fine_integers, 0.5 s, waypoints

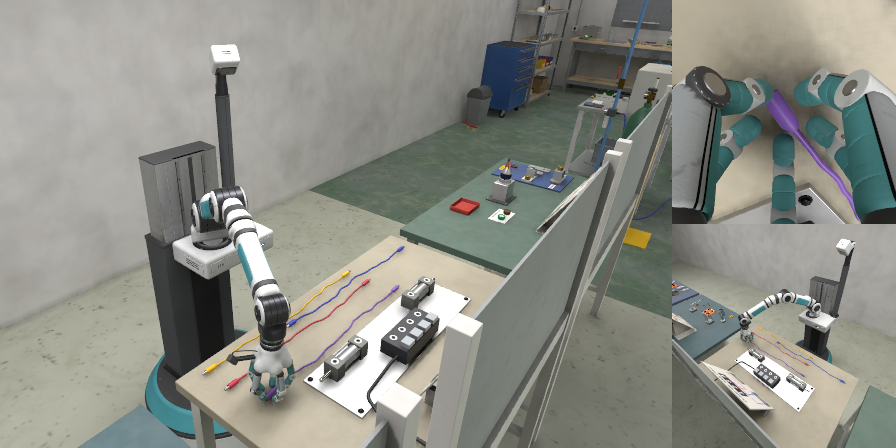R 695 -314 23, 0 -7 -100, -4 100 -7, 36, tips 0 -26 147, 24 -8 147, 15 21 147, -15 20 147, -25 -8 147. Base. Camera 1399 -951 1009, -55 69 -46, 77 64 3
69467,-31400,2263,-614,31384,-1032,3588,0,-2629,14675,2445,-780,14655,1517,2119,14668,-1524,2040,14668,-2485,-820,14695,0,0,0

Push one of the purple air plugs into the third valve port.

69467,-31417,1561,-582,31378,-1045,3590,0,-2636,14680,2509,-790,14708,1553,2063,14681,-1551,2065,14681,-2467,-805,14714,-3,25,0
